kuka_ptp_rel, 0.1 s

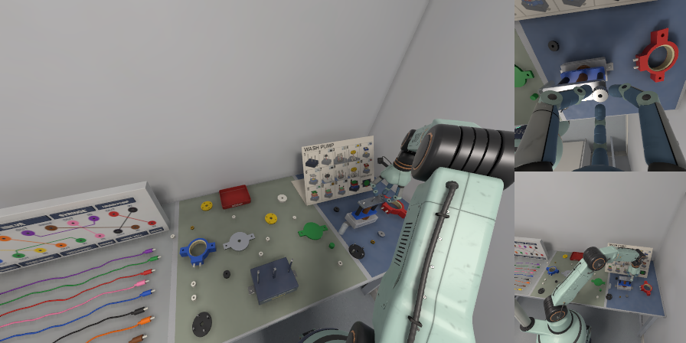R joints 53 38 74 6 64 73, 352 -476 161, 0 1 -100, -63 -78 0, 30, tips 0 -23 146, 20 12 146, -20 12 147. Torso joints 289. Base. Camera 52 183 700, 73 -24 -64, -32 -95 0

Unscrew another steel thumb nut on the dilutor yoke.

PTP_REL {A1 -0.11, A2 0.07, A3 -0.15, A4 -0.32, A5 0.15, A6 12.12}
GRIP(29.8)
